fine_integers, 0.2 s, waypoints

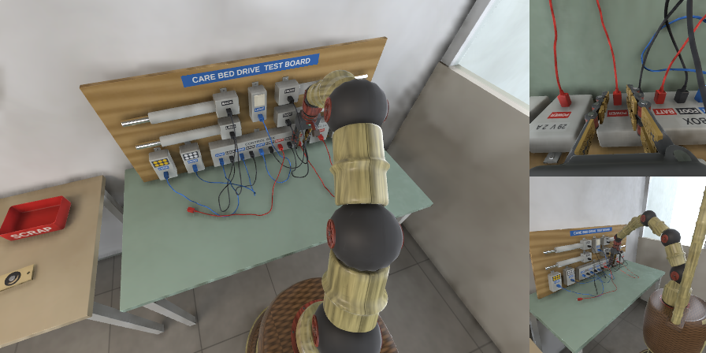R 735 -244 906, 21 0 -98, 0 100 0, 36. Base. Head -19 52. Camera 46 165 1652, 58 -20 -79, -32 -95 0
73473,-24420,90585,-20,29321,-43,3610,0,0,0,-3309,9066

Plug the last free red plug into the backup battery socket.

72332,-24615,92587,-1,29391,-39,3611,-31,0,1,-3324,9066
